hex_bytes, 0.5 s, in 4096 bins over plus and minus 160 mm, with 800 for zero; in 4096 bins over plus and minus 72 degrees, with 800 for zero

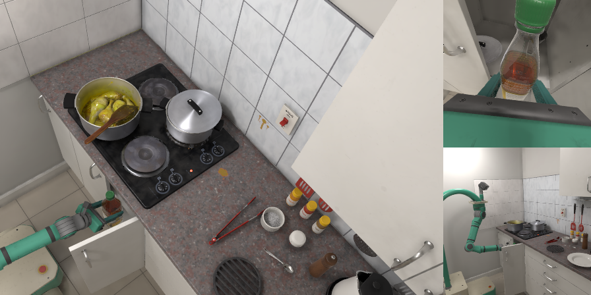R -201 1734 728, 56 58 59, 73 0 -69, 72. Camera 2394, 14 84 53, 99 -16 0

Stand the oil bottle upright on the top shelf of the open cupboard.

AC682BC498008008007DF
